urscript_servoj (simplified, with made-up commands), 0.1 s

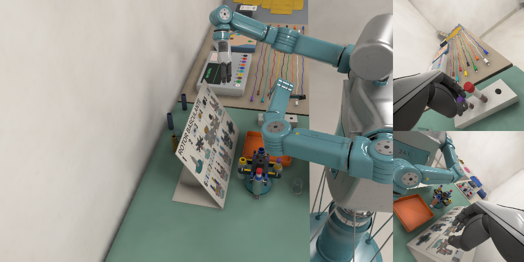R joints 101 19 -54 48 103 -106 -65, 571 -142 301, 0 0 -100, -23 97 0, 23, tips 15 28 124, 24 66 125, 6 66 125. L joints 86 -14 -92 81 59 -54 29, 374 -253 82, 1 -4 -100, -30 95 -4, 8, tips 16 -34 124, 24 -56 125, 6 -57 125. Torso joints 269. Base. Camera 376 916 1020, 22 -70 -68, -97 -25 -6
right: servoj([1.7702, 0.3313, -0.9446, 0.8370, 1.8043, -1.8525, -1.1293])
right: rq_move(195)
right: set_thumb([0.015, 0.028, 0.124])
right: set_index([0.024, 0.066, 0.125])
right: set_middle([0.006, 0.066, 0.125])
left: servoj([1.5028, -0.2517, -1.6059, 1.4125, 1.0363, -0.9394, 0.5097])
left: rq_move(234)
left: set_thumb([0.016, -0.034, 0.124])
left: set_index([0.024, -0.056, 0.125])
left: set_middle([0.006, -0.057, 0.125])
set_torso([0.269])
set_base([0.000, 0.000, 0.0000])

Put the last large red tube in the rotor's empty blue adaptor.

right: set_index([0.024, 0.065, 0.125])
left: servoj([1.5195, -0.2511, -1.5893, 1.4215, 1.0507, -0.9558, 0.5092])
left: rq_move(255)
left: set_thumb([0.016, -0.046, 0.121])
left: set_index([0.023, -0.050, 0.124])
left: set_middle([0.006, -0.051, 0.123])
